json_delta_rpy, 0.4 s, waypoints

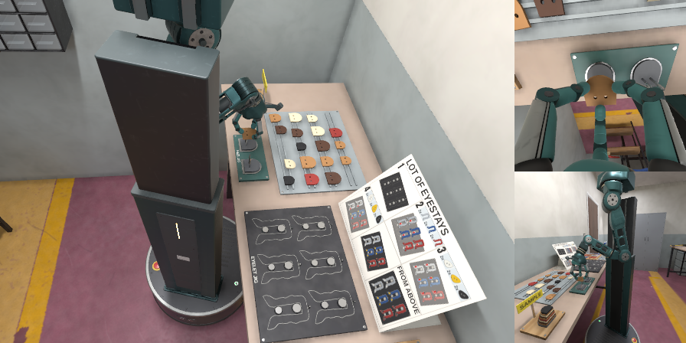R 237 -138 86, 0 0 -100, -96 28 0, 40, tips 0 -27 153, 25 15 152, -25 15 153. Base. Camera -618 -240 979, 60 4 -80, 19 -98 10

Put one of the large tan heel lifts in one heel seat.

{"arm": {"position": {"x": 0.0, "y": -0.1, "z": -14.5}, "grip": 0.17, "thumb": {"thumb_x": 0.0, "thumb_y": 8.8, "thumb_z": -2.9}, "index": {"index_x": -11.8, "index_y": -6.9, "index_z": -4.5}, "middle": {"middle_x": 12.6, "middle_y": -6.8, "middle_z": -4.7}}}
